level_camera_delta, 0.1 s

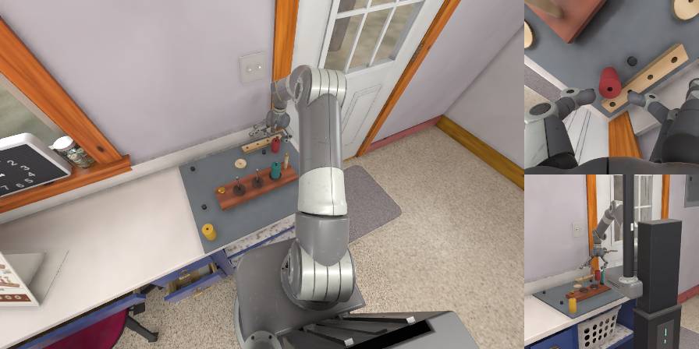R 70 778 762, -4 100 1, -94 -4 33, 50, tips 0 -38 160, 30 125 157, 0 36 162, -30 122 160. Base. Head -15 56. Camera 1661, 0 82 57, 100 0 0

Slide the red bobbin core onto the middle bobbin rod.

R500508500500500500499t500500500i500499500m500500500r500503497 B500500500 E501500
